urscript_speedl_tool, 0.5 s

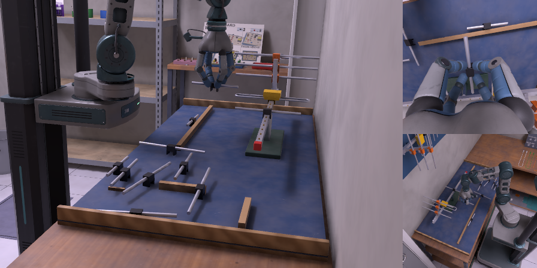R 50 261 1416, 0 100 0, 91 0 41, 25, tips 0 -21 157, 21 0 157, 0 23 158, -20 0 157. Base. Camera 445, 1 29 96, 100 -3 0

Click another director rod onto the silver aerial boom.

speedl(in_tool([-0.279, -0.032, 0.004, 0.00, 0.01, -0.05]), a=5)
rq_move(239)
set_thumb([0.000, 0.000, 0.000])
set_index([0.000, 0.000, -0.002])
set_middle([0.002, 0.000, -0.002])
set_ring([0.000, 0.000, 0.000])
set_base([0.000, 0.000, 0.000])
